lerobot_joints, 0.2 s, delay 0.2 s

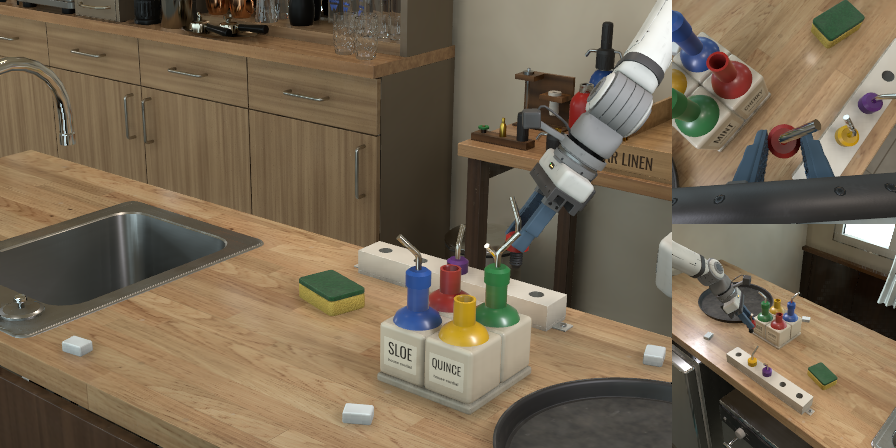R joints 9 18 110 136 -35 77, 605 -175 150, 33 -46 -83, -80 -60 2, 31. Torso joints 506. Base. Camera 1950 439 693, -78 -53 -34, -56 83 -1
{"j1.pos": 8.9, "j2.pos": 18.5, "j3.pos": 109.6, "j4.pos": 135.6, "j5.pos": -34.8, "j6.pos": 77.1, "grip.pos": 28, "t1.pos": 505.6, "forward.pos": 0.0, "left.pos": 0.0, "turn_left.pos": 0.0}

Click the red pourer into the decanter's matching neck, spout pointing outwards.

{"j1.pos": 6.8, "j2.pos": 27.8, "j3.pos": 87.7, "j4.pos": 143.3, "j5.pos": -50.2, "j6.pos": 74.6, "grip.pos": 0, "t1.pos": 505.7, "forward.pos": 0.2, "left.pos": 0.0, "turn_left.pos": 0.0}
